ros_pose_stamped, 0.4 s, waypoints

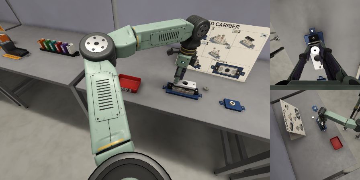R 673 -279 91, 0 0 -100, 79 -62 0, 26. Camera 235 -9 498, 68 -7 -73, -11 -99 0
pose: {position: {x: 0.6726, y: -0.2794, z: 0.0907}, orientation: {x: -0.899, y: -0.437, z: 0.000, w: 0.002}}
gripper: {position: 0.0256}

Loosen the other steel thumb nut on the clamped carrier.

pose: {position: {x: 0.6726, y: -0.2797, z: 0.0907}, orientation: {x: -0.802, y: -0.597, z: 0.000, w: 0.002}}
gripper: {position: 0.0406}
